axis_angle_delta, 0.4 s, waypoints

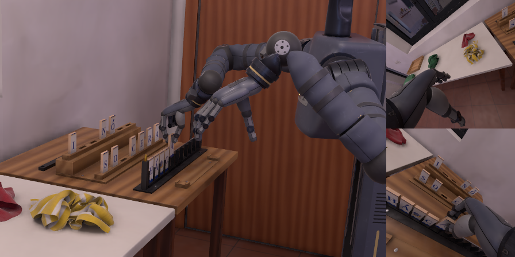R 490 -164 110, 3 0 -100, 92 -38 3, 3, tips 14 38 124, 23 55 126, 5 56 125, -10 43 56, -22 41 51. L 381 438 293, 0 0 -100, -100 0 0, 96, tips 15 12 123, 21 -106 124, 4 -106 125, -13 -107 122, -28 -104 102. Base. Camera 515 1777 654, -5 -97 -25, -100 3 6

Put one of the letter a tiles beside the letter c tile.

right position: -0.1 0.0 -0.9; rotation: 0.09 -0.78 0.61 0.1; gripper: 0.0; thumb: 0.2 1.7 -0.6; index: -0.1 -0.9 -0.4; middle: 0.0 -0.7 -0.3; ring: 0.0 0.0 0.0; little: 0.0 0.0 0.0
left position: 0.0 0.0 0.0
base: 0.0 0.0 0.0
